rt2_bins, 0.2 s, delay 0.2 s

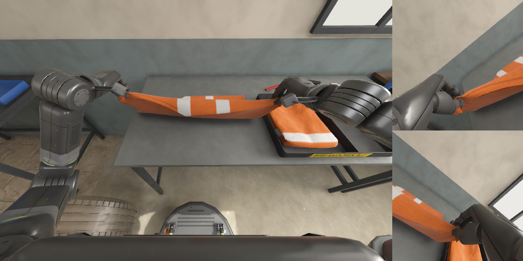R 466 -293 245, 39 0 -92, 92 -1 39, 0, tips 16 43 124, 22 59 127, 2 57 127, -13 48 122, -27 50 110. L 506 269 246, 39 0 -92, -92 0 -39, 0, tips 16 -41 124, 22 -57 127, 3 -55 126, -13 -47 121, -28 -49 110. Base. Head 0 50. Camera 94 -1 560, 60 0 -80, 0 -100 0

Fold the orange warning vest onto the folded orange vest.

0 128 129 148 128 117 128 255 128 128 128 128 128 128 128 128 128 128 128 128 128 128 128 127 128 148 128 117 128 255 128 128 128 128 128 128 128 129 128 128 128 128 128 128 128 128 128 128 128 128
